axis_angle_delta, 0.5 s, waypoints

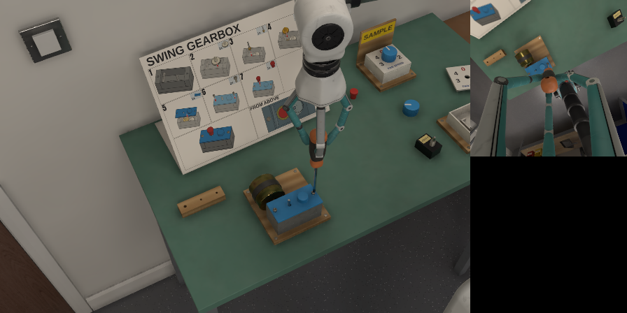R 470 0 250, -1 -2 -100, -86 -51 2, 24, tips 0 -21 198, 18 11 199, -11 7 197. Base. Camera -60 374 1055, 57 -22 -79, -44 -89 -7

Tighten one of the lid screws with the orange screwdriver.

position: 0.0 -0.8 0.1; rotation: 0.00 0.00 1.00 78.0; gripper: 1.0; thumb: 0.1 2.6 -0.9; index: -3.5 -2.4 -1.8; middle: 2.1 -1.5 -1.0
base: 0.0 0.0 0.0
